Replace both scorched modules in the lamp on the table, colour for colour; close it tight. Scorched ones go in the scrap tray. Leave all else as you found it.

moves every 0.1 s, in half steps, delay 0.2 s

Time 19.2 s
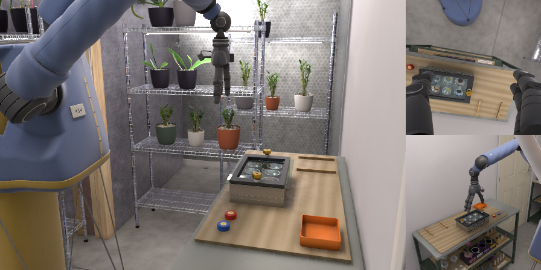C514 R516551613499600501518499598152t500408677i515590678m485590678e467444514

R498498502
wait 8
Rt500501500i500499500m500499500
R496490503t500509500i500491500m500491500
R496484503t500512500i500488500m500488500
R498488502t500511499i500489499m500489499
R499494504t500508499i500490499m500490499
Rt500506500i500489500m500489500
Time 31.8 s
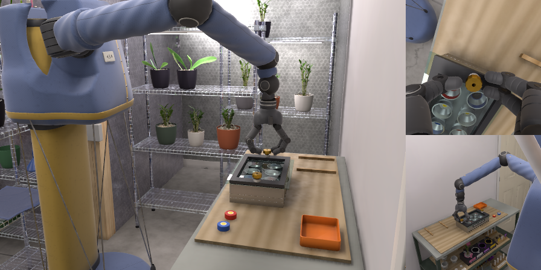C514 R559607602500600500600500507030t500473659i515526660m485526660e491474532

R498496502t500495500i500494500m500494500
R498496502500492500500t500498498i500499499m500498498
R498498502500458500500t500504496i500496497m500495496
R497498503500420500500t500510494i500492494m500492494e503476512
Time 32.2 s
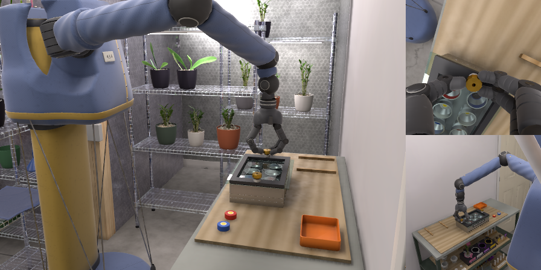C514 R559607602500600500600500509021t500474659i515517661m485518661e491473532

R497496503500404500500t500510495i500492495m500492495
R498494502500400500500t500511495i500490496m500489496e504468520
R498494502500400500500
R499494504500400500500e505466523
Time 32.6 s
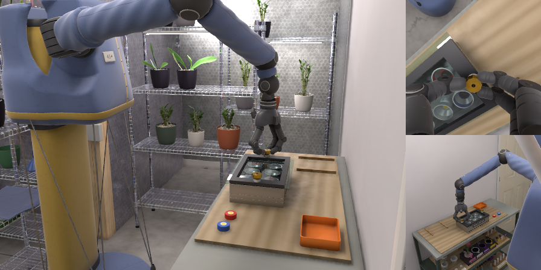C514 R559607602500600500571500570016t500477657i515516659m485516659e491467535

R498494502498400500500t500511495
R498496502498400500500e506468527
R498496502500400500500
R498496502500398500500e505464532
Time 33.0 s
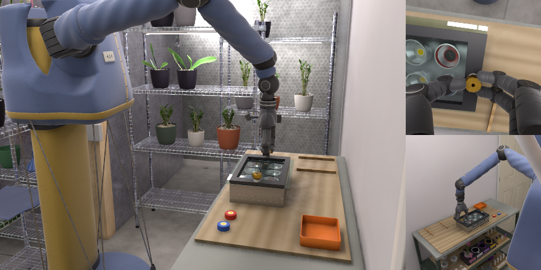C514 R559607602500600500504500600016t500477658i515515659m485516660e492459540

R498496502500400500500
R501496504498400500500
R501496504498400500500e509470539
R501496504500402500500
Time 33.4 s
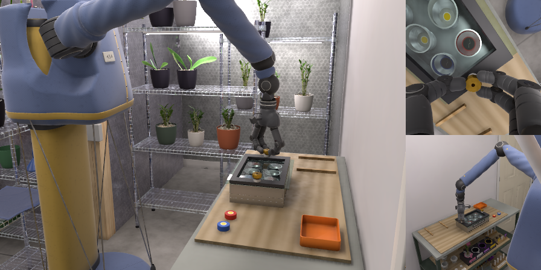C514 R559607602500600500432500574016t500477658i515515659m485516660e493451547

R501496504500400500500e508470545
R499496504500400500500
R499496504498400500500
R499496506498402500500e505490523
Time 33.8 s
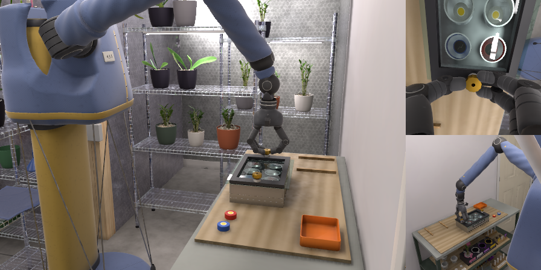C514 R559607602500600501400500506016t500477658i515515660m485516660e493442555

R499496506500404500500e503504505
R499496504500406500500e504508499
R499496504500406500500e504508501
R499496506500404500500e504508501
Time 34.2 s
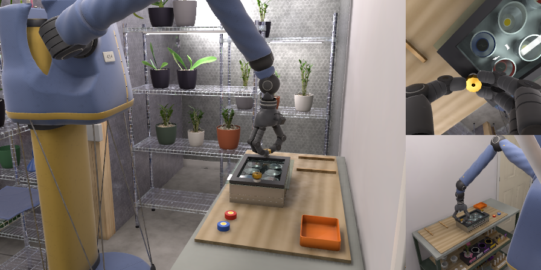C514 R559607602500600500422500438016t500477658i515515660m485516660e494440559

R499496506500406500500e504508501
R497498507500404500500e504508501
R497496505500404500500e504508499
R497496505498404500500e504510499
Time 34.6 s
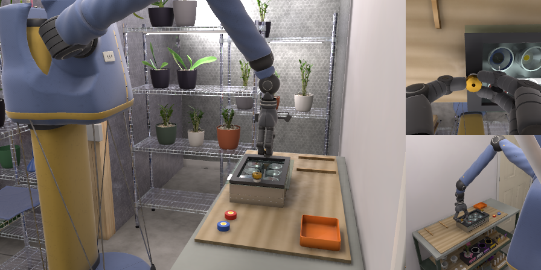C514 R559607602500600500483500401016t500478658i515516660m485516660e494440559

R497498505498404500500e504510499
R497496505500416500500e504510499
R497498505500454500500
R497498505500486500500
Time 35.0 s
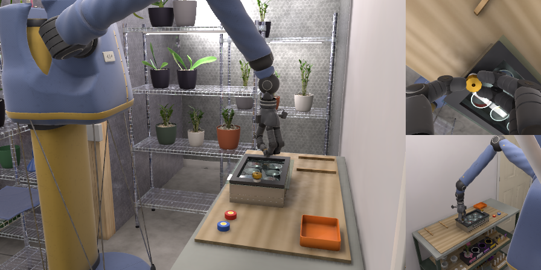C514 R559607602500600500551500414016t500478658i515515660m485516660e494440559

hold
hold
R497496505500504500500t500507496i500494497m500493496e504518489
R497494505500506500500t500502499i500498499m500498499e502522481
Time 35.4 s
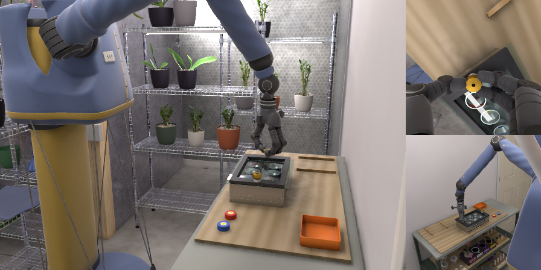C514 R559607602500600500556500417016t500478658i515516660m485516660e494440559

R499496504500506500500t500499500i500501500m500501500
R499496504500508500500t500498500i500502500m500502500
R497496505500524500500t500497500i500503500m500503500
R498496502500546500500t500495500i500507499m500506499
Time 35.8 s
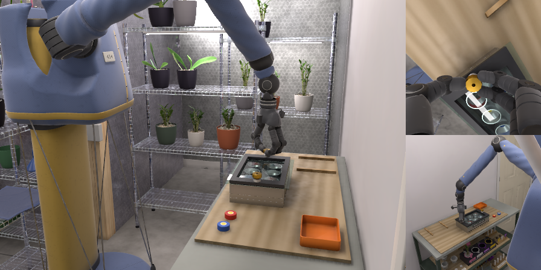C514 R559606603500600500553500415020t500476658i515517660m485519661e493442556

R498498502500572500500t500495500i500510499m500509499
R498498502500594500500t500498500i500509499m500507499
R498498500500602498500t500500501i500504501m500503500
R498498502500604498500e501544467
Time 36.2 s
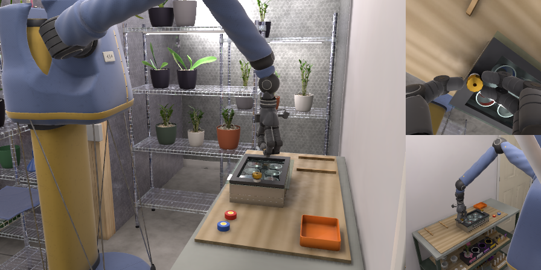C514 R559606603500600500504500400033t500471658i515527659m485527660e493448550

R498498502500602500500
R498498502500600500500i500499500
R500498502500600500500e501542477
R498498502500600500500
